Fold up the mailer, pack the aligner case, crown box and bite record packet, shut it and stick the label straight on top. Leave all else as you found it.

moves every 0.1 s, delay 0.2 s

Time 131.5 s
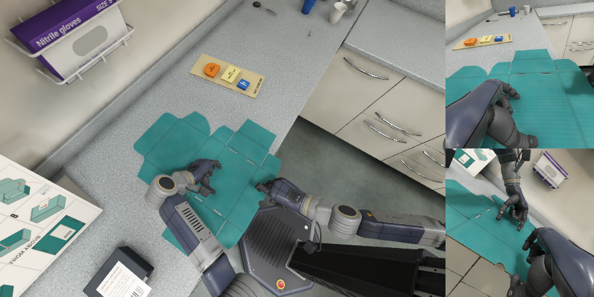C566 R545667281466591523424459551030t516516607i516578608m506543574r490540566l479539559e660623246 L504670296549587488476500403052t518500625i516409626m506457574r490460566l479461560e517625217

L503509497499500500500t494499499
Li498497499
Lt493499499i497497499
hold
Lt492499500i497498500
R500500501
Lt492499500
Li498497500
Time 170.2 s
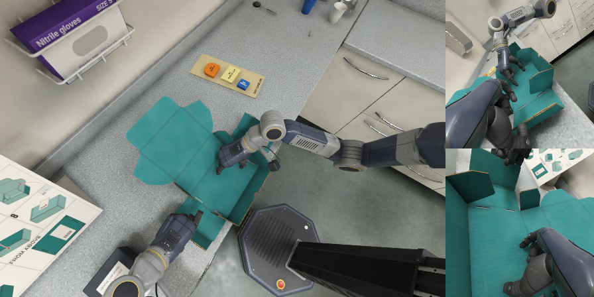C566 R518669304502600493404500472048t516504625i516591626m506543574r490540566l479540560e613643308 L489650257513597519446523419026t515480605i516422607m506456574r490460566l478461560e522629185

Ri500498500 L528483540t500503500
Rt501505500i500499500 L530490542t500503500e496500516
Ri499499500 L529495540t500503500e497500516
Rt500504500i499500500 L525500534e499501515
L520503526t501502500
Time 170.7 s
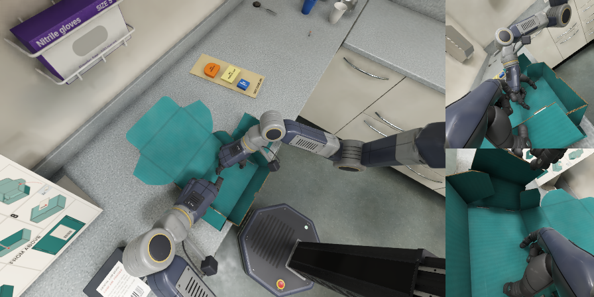C566 R517669304503600493404500472049t516504624i515591625m506543574r490540566l479540560e613643308 L503641279513597519446523419029t515483607i516422607m506456574r490460566l478461560e519628193

Rt500503501 L511502514501500500500t501502500
Ri500500501 L500501500
Rt500502501 L485499480
Ri500501500 L473499463
Rt500501500 L469503457
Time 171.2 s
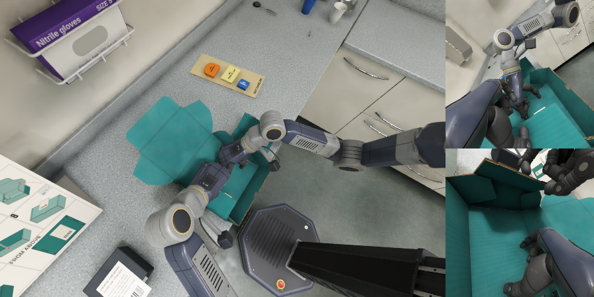C566 R517669304502600492404500472049t515504625i515591626m506543574r490540566l479540560e613643308 L505641282513597519446523419031t516485607i516422607m506456574r490460566l478461560e519629195

Rt500501500i500502500 L469508457e501497480
Rt500500499i500502500 L470514458e501497481
Ri500503500 L474517463t500500499e502498485
Rt500499500 L484511478t500499500
Ri500503499 L494504493
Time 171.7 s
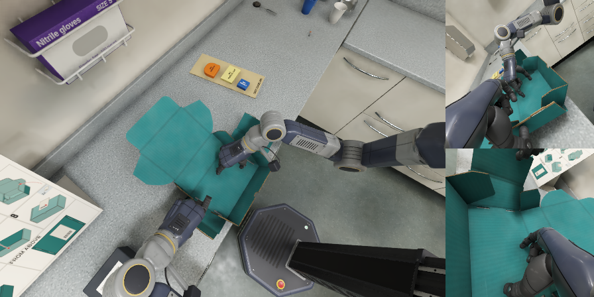C566 R517669304502600492404499472049t515503624i515591626m506543574r490540566l479540560e613643308 L490647259513597520446524419031t516485607i516422607m506456574r490460566l478461560e521628185

Rt500499501i500504499
Rt500498500 L501500501
hold
Rt500498500i500502500
hold
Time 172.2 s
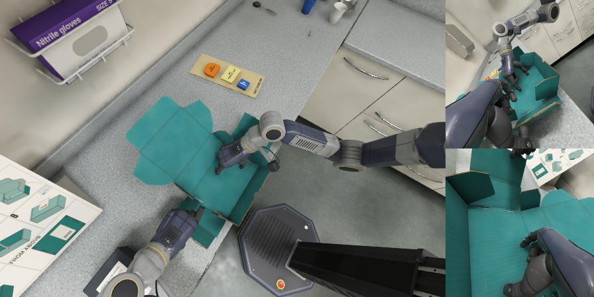C566 R517670304502600493404500472051t515502624i515593625m506543574r490540566l479540560e613643308 L488648257513597520446524419030t516484607i516422607m506456574r490460566l478461560e521628184

hold
Rt500497501
L501501502
Rt500497500
Rt500497500i500499500
L501499501
Rt500497499i500498500
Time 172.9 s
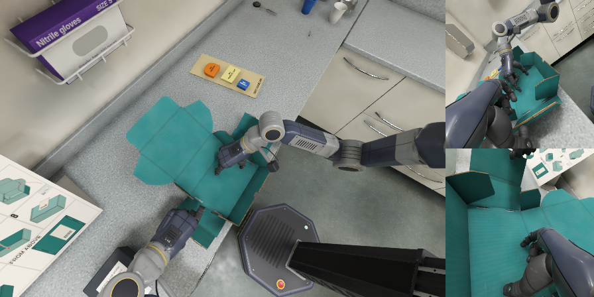C566 R517669304503600493404501472052t515502625i515594625m506543574r490540566l479540560e612643308 L488648257513597520446524419030t516484607i516422607m506456574r490460566l478461560e521628184

Rt500496499 Lt500501501i500499503m500500501
Lt501505508i500493511m499499513r500500504l501501501
Ri500497501 Lt501514515i502482516m498487534r499497529l502503515
Lt498523515i503477513m498457547r497470552l498488540
Lt498522508i505482506m499446537r496442549l493455546
Lt500514501m500453517r499442527l492437528
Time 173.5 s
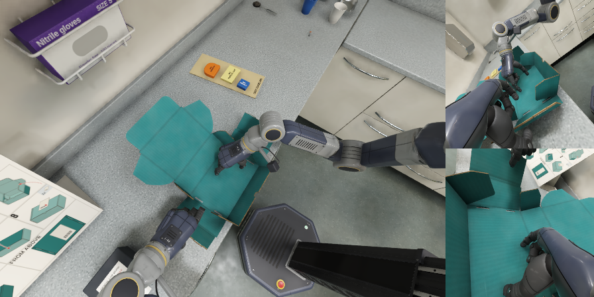C566 R517670304502600493404500472053t515501624i515594625m506543574r490540566l479540560e613643308 L488648257513597520446524419059t517498622i517403624m504444609r489457596l480464577e521628184

Ri501497500 Lt500506499i503498500m500473502r500460505l495450505
Ri501496500 Lm500488499r501482498l499476494
Rt501495500i501497500 Ll500490495
R505503500t500493500i500499501 L503498501498496500500i500499500
R505492500t500495500i500497501 L506494502495490500500
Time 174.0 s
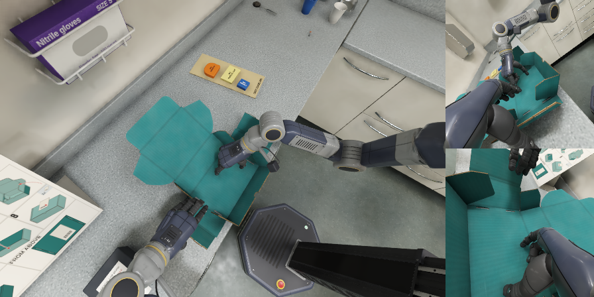C566 R517670304502600493404500472053t515501624i515594625m506543574r490540566l479540560e612643308 L488648257513597520446524419096t515512623i521395624m504394625r488394622l472400605e521628184

R503478508495503502500t500496500i500499501 L508492503493486499500
R502467520490509502500t500501500i500503500 L508491502493484499500
R503466529487512502500 L508492501493484500500
R506469535487513502500i500503499 L507492502493484500500
R510474540487513502500 L507492502492485499500
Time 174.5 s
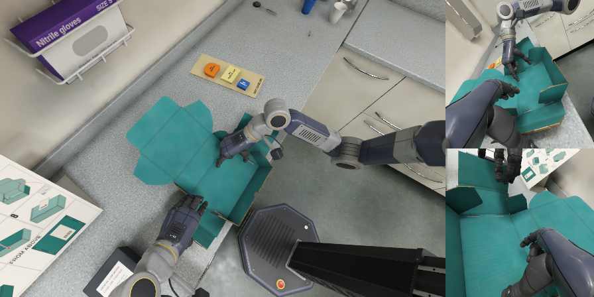C566 R518658311500598480402496483059t515496624i515596626m506543574r490540566l479540560e611642311 L491644258511599511469514406096t515512623i521396625m504394625r488393622l472396602e525631183

R515478544486513503500t500499500i500502500 L508492502492485499500
R518481546486513503500 L508492502493485500500
R519482547487513502500e504494516 L508492502493484500500e499499499
R519481546487513502500 L510495504493484500500
R519481546487512502500t500499500i500501500 L513501507493485499500
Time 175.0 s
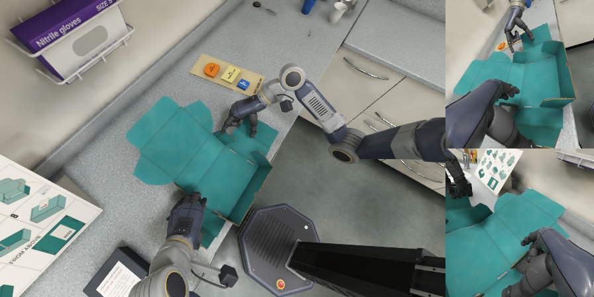C566 R524645334488590457401491510061t515495624i515598626m506543574r490540566l479540560e612639318 L494640259511599500498500400096t515512623i521396625m504394625r488393622l472396602e526632183

R518482546487512502500 L519508512493485499500
R518482546487513502500t500499500i500501500 L525514517492485500500
R512496533486513502500 L528517519492485500500
R501517512487513502500t500499500i500501500 L528517519493484499500
R493531497487513502500 L527517519493484499500
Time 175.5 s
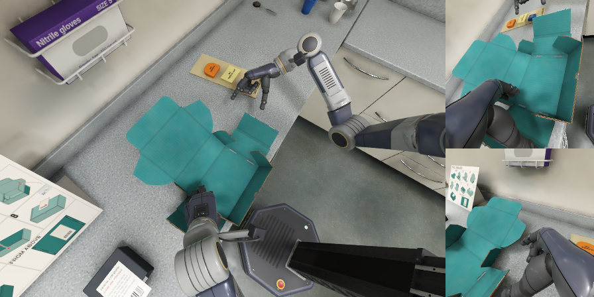C566 R531637358473575440407494535063t515494624i515600626m506543574r490540566l479540560e612635326 L505645266514598489527486405096t515512623i521396625m504394625r488393622l472396602e529635188

R490535492487513502500t500499500 L527518518493485500500
R490537492487513502500 L527518519493485500500e500502517
R491537492487514502500t500499500i500501500 L527518519493484499500e498500519
R492531493489512501500 L527518519493484499500e498500522
R495522495492508501500 L527517518493485500500
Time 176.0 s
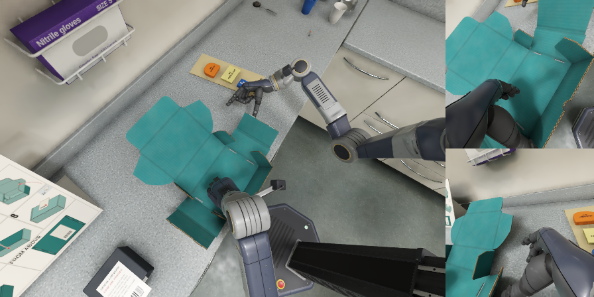C566 R525657354453556432420505559065t515492624i515600625m506543574r490540566l479540560e615641314 L521656278521596480556472422096t515512623i521396625m504394625r488393622l472396602e530637198

R497512497496505501500 L522514514494488500500
L516511510496491500500
L510512505498494500500
R501499498 L504516501
L502514499
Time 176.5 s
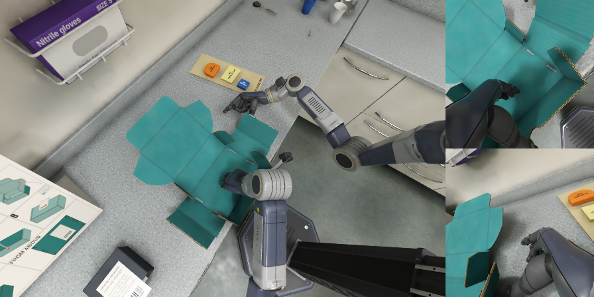C566 R524661354449552432423508564065t515492624i515600625m506543574r490540566l479540560e616643310 L529663285525594476568465436096t515512623i521396625m504394625r488393622l472396602e530637207

L501508498
Lm500497501
Lm500496501
hold
L502506497m499494501
